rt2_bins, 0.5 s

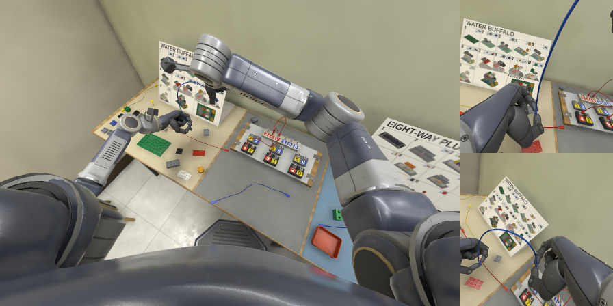R 527 100 346, 5 5 -100, 100 0 5, 1, tips 19 34 107, 21 54 108, 6 45 63, -10 43 56, -22 42 51. L 525 216 176, 0 -74 -67, -100 0 0, 1, tips 17 -34 107, 19 -55 109, 6 -45 64, -10 -43 57, -22 -42 52. Base. Camera 100 8 730, 49 5 -87, 9 -100 0

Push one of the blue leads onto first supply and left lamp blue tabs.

0 128 126 128 128 128 128 254 128 129 127 128 128 128 128 128 128 128 128 128 128 128 128 128 127 128 128 128 128 255 128 128 128 128 128 128 128 128 128 128 128 128 128 128 128 128 128 128
